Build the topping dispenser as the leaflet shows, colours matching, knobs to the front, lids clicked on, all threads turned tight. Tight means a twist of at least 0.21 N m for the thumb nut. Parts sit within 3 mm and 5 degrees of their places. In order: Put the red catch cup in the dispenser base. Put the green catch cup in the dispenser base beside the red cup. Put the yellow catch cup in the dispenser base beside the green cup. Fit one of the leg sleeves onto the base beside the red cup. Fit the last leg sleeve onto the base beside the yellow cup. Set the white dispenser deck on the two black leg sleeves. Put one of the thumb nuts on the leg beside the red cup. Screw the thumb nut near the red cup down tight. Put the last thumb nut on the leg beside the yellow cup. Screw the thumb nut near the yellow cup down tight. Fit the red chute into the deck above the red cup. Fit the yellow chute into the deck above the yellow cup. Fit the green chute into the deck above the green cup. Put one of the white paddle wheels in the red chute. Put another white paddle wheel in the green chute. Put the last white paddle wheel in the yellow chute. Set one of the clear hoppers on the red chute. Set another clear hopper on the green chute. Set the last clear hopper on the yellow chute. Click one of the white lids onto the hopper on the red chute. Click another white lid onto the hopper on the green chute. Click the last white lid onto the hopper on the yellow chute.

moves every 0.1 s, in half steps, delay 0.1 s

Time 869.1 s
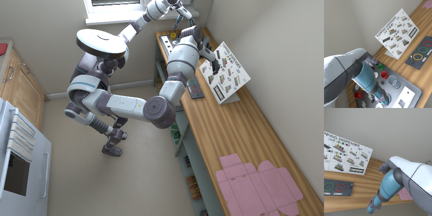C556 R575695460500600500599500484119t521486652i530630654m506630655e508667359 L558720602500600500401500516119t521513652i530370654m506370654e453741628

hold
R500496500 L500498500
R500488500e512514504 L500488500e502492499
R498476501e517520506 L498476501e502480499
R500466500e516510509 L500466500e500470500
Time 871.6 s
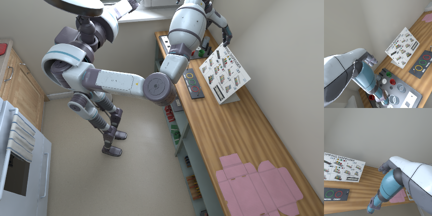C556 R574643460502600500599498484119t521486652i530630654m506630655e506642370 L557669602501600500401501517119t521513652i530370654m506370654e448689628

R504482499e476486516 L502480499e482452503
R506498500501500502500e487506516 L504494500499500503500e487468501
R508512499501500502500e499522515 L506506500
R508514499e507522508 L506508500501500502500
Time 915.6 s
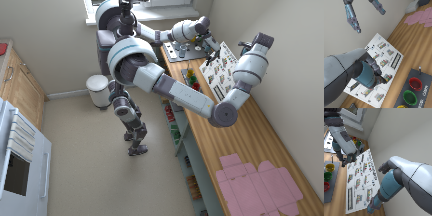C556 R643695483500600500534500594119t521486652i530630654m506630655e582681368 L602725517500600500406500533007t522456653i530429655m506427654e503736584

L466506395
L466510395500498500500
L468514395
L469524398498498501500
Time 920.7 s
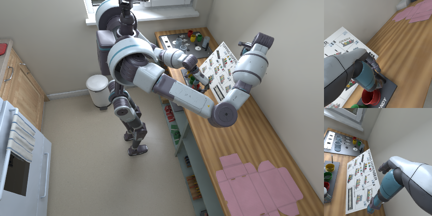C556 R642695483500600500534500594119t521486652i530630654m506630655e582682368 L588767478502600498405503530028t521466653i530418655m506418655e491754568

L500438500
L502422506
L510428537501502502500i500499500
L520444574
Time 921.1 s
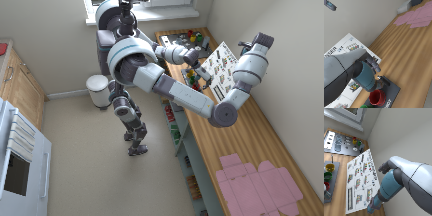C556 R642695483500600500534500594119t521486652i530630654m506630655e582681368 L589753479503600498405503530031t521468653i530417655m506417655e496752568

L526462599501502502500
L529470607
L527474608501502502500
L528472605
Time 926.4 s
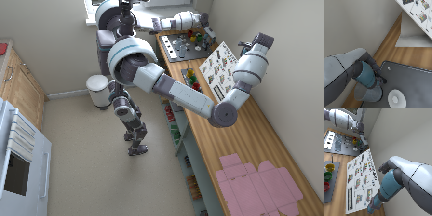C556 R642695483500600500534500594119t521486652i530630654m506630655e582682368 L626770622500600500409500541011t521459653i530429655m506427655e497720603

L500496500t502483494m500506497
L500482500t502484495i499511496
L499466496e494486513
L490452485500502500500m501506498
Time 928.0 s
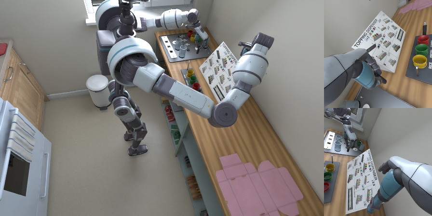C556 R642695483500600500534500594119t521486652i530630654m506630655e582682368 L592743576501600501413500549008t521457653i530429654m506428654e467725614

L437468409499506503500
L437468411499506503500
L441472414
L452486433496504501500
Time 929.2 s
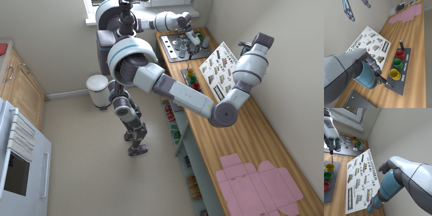C556 R643695483500600500534500594119t521486652i530630654m506630655e582681368 L573738549501600499416501554008t522457653i530429654m506428654e460727614

L500518500
L503514501
L502514499
L500510500
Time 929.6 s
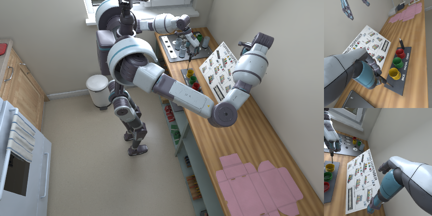C556 R642695483500600500534500594119t521486652i530630654m506630655e582681368 L573742549503600499416503554008t522457653i530429654m506428654e457729613

hold
hold
hold
L500514500
L500532500499500498500
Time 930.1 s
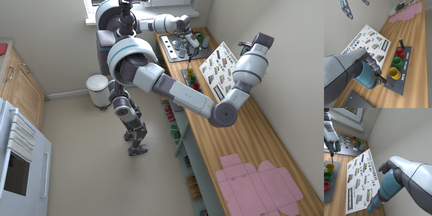C556 R642695483500600500534500594119t521486652i530630654m506630655e582681368 L573742549503600499416503554008t522457653i530429654m506428654e457729613

L499550498
L497568499
L500574500t501484495
L501564502
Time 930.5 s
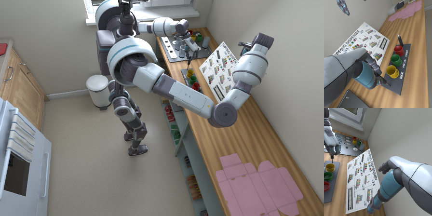C556 R642696483500600500534500594119t521486652i530630654m506630655e582682368 L573752548503600499416503554008t522457653i530430654m506428654e453732611

L498558501499500498500
L498550501
L500536500
L500522500
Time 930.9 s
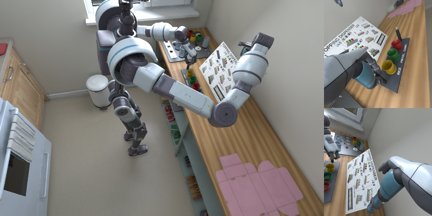C556 R642695483500600500534500594119t521486652i530630654m506630655e582682368 L573765549504600498416504554008t521457653i530430654m506428654e449736609

hold
hold
L500500500
hold
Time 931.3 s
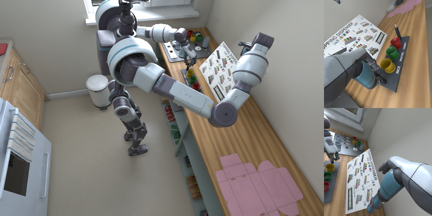C556 R642695483500600500534500594119t521486652i530630654m506630655e582681368 L573768549504600499416504554008t521457653i530430654m506428654e448736608

Lt502488496i499508497m500504498
Lt500496499i500503499m500501499
Lt500501500i500499500m500499500
hold
Li500499500m500499500
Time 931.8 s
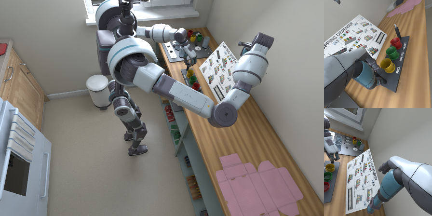C556 R642695483500600500534500594119t521486652i530630654m506630655e582681368 L573768549504600499416504554011t521459653i530429654m505427654e448737608

Lt500501500i500499500m500499500
Lt500503500i500497500m500497500
Lt500507500i500491500m500492500
Lt500507500i500490500m500491500
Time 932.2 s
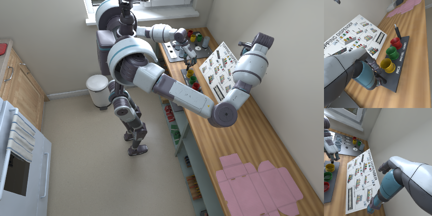C556 R642695483500600500534500594119t521486652i530630654m506630655e582681368 L573768549504600499416504554015t521461653i530426654m505425654e448737608

Lt500504500i500493500m500494500
hold
hold
L500498500m500501500
L500488500
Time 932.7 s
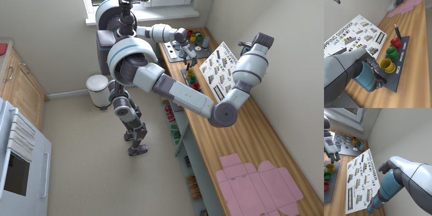C556 R642695483500600500534500594119t521486652i530630654m506630655e582681368 L573768549504600499416504554028t521466653i530418654m505417654e448737608

L500474500
L500454500
L500442500
L500448500
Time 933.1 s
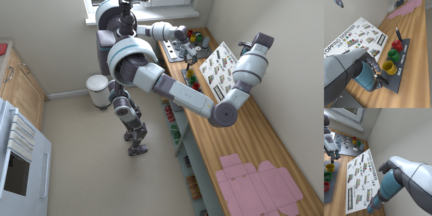C556 R642695483500600500534500594119t521486652i530630654m506630655e582681368 L573760549504600499416504553028t521466653i530418654m505418654e449735609

L500464500
L500482500
hold
hold
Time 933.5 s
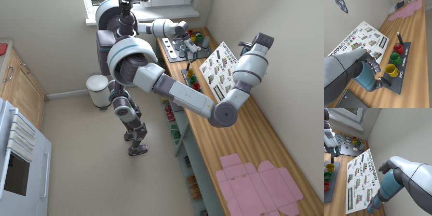C556 R642695483500600500534500594119t521486652i530630654m506630655e582682368 L573754549504600499416504554028t521466653i530418654m505418654e451732611

hold
Lt500505501i499493502m501504497
Lt500519503i497478503m501519483
Lt500534502i494463501m502528460
Lt501536499i493463497m502520454
Lt501529496i494475495m502507464
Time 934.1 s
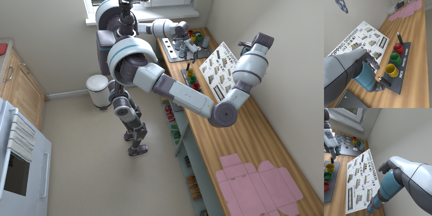C556 R642695483500600500534500594119t521486652i530630654m506630655e582681368 L573754549504600499416504554047t521484656i527395658m507438635e452732611

Lm501501482
Lt500508498m500502492
Lm500500493
L500496500500502500500t500498500i500501500
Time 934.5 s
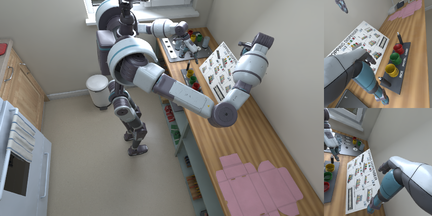C556 R642695483500600500534500594119t521486652i530630654m506630655e582681368 L573754549504600499416504554084t522513652i521371653m508446598e452732611

L498484505500506500500t500494501i500505501m500499497
L492472518500510500500t500491501i500508502
L478474547501516502500t500490501i500509502
L462486575501520502500t500490500i500510501
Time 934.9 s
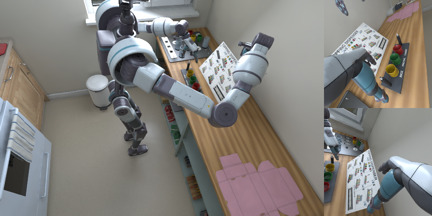C556 R643695483500600500534500594119t521486652i530630654m506630655e582681368 L573751550504600499418504557077t522507653i522375654m508445593e452730613

L453502589501524502500t500490500i500511500
L452516592501524502500t500490500i500510500
L454524591501524502500t500489500i500510500
L455526588501524504500t500489500i500510500e452468519
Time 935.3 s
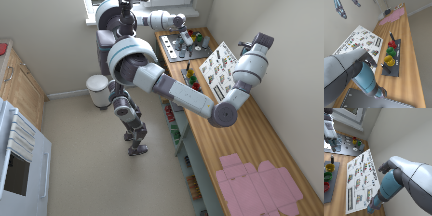C556 R642695483500600500534500594119t521486652i530630654m506630655e582682368 L564750567503600499428503570057t522495653i522389655m508445593e440720621

L455524588501526504500t500490500i500510500
L455526588501526504500t500491500i500510500
L454524591501524502500t500499500i500502500
L454526591501524504500t500493499i501507499m500500497
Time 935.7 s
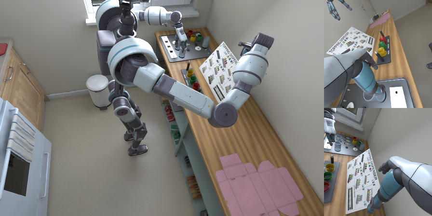C556 R643695483500600500534500594119t521486652i530630654m506630655e582682368 L554756586502600499443502582038t522482653i522402655m508445593e430713624

L453528589501524504500t500501500i500503500m501500500
L456532586503526503500t500497500m500500501
L458544581503526503500t500495500i500506500m500501500
L464552572503524503500t500499500i499500500m500500501
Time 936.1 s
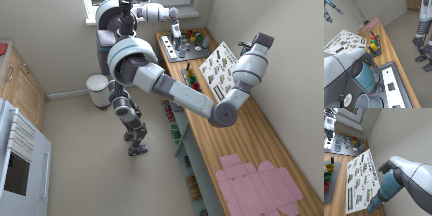C556 R642695483500600500534500594119t521486652i530630654m506630655e582682368 L544762605501600499459502591033t522480653i522406655m509446592e425708626

L476552548503516503500
L490542523503510501500
L498526505i500499500
hold
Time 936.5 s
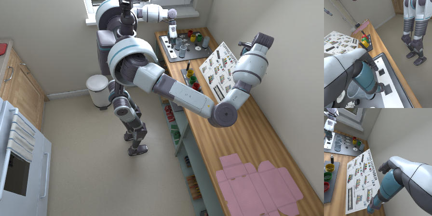C556 R642695483500600500534500594119t521486652i530630654m506630655e582682368 L538772616501600499471501596032t522478653i521406655m509446593e426710625

L499500498501500502500
hold
hold
hold
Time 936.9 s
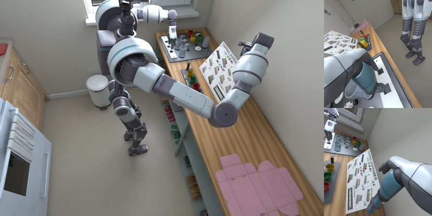C556 R642695483500600500534500594119t521486652i530630654m506630655e582682368 L538773616500600500471500596032t522478653i522406655m509446593e426710625

L502510499
L501520497
L499532498
L500536500
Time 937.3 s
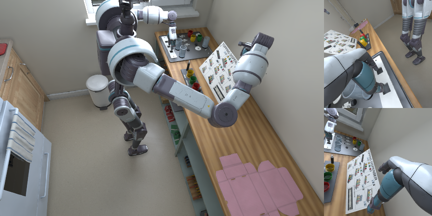C556 R642695483500600500534500594119t521486652i530630654m506630655e582682368 L538776616500600500471500596032t522479653i522406655m509446593e426711625

L500536500
L500526500
L500514500
hold
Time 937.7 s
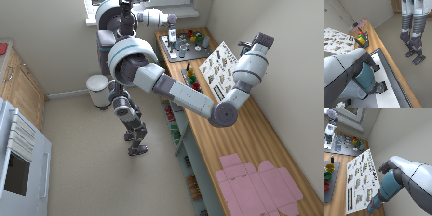C556 R642695483500600500534500594119t521486652i530630654m506630655e582682368 L538782616500600500471500596032t522479653i522406655m509446593e427714623

hold
Lt499498500i500503500
Lt500495500i501506500
hold
Lt500495500i501506500
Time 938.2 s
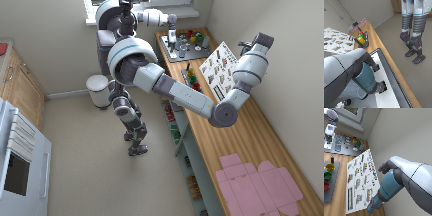C556 R642695483500600500534500594119t521486652i530630654m506630655e582682368 L538783616500600500471500596027t521476653i522410655m509446593e427714623

Lt500501500i500501500
Lt500492499i501510498m500500498
Lt501482496i502519495m500501496
Lt502474494i504525493
L500498500m500500496
L500488500t502474494i504525493m500500496
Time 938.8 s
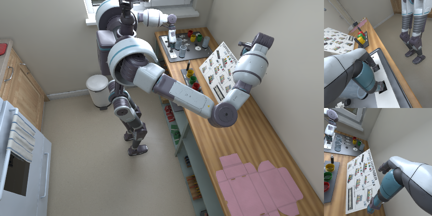C556 R642695483500600500534500594119t521486652i530630654m506630655e582682368 L538783616500600500471500596023t521473653i522414654m509446590e427715623

L501472497m500500496
L505444492m500500496
L509422479
L518414457500502500500m500500496
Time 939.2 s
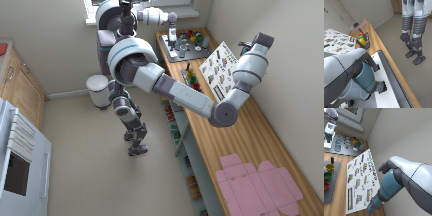C556 R642695483500600500534500594119t521486652i530630654m506630655e582682368 L539777615500600500471500596023t521473653i523414654m509446585e427712624

L526420434
L535434418500502500500t503474493m500500496
L539448408500502500500
L541462401m500499498
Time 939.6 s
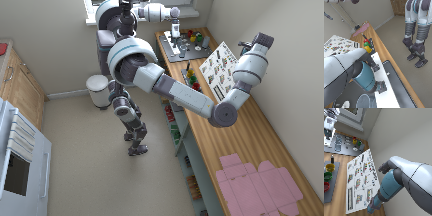C556 R642695483500600500534500594119t521486652i530630654m506630655e582682368 L544760603500600500472500596023t521473653i523414654m509446581e430710625

L541470401498502501500e553526488
L542478398e558530484
L543482395e563534480
L543486395499502498500
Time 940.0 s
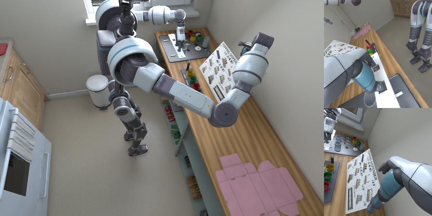C556 R642695483500600500534500594119t521486652i530630654m506630655e582681368 L552753581500600500474500597023t521473653i523414654m509445579e441716623

L543484395499502498500
L543484395
L543486395498502501500
L543486395
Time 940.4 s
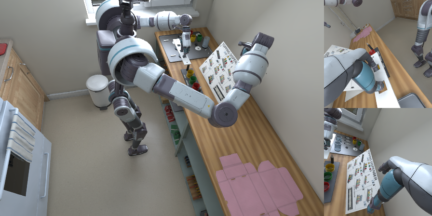C556 R643695483500600500534500594119t521486652i530630654m506630655e582682368 L562750559500600500475500597023t522473653i523414654m509445579e456724617

L543486395499502498500
L541488396499502498500
L541486396500502500500
L543486395500502500500
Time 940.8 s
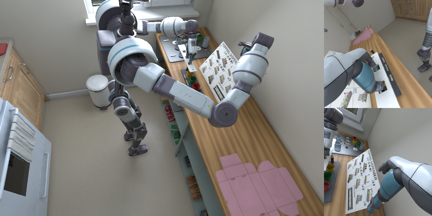C556 R643695483500600500534500594119t521486652i530630654m506630655e582682368 L571748537500600500476500597023t522473653i523414654m509445579e473730608

L543488395499502498500
L542502398499502498500
L540514403
L527528432
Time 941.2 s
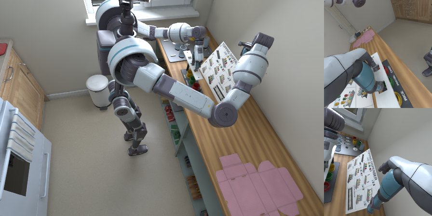C556 R643695483500600500534500594119t521486652i530630654m506630655e582682368 L580746515499600500478500598023t522473653i523414654m509445579e491733596

L514534464499502498500
L503526490
L499510498
hold
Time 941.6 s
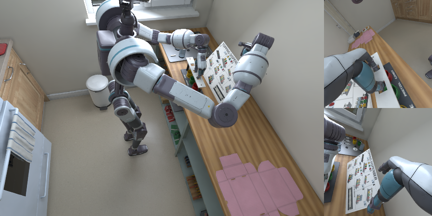C556 R643695483500600500534500594119t521486652i530630654m506630655e582682368 L584752505500600500479500598023t522473653i523414654m509445579e496737590

hold
L503508501501498502500
L504514500
L503516501503498501500
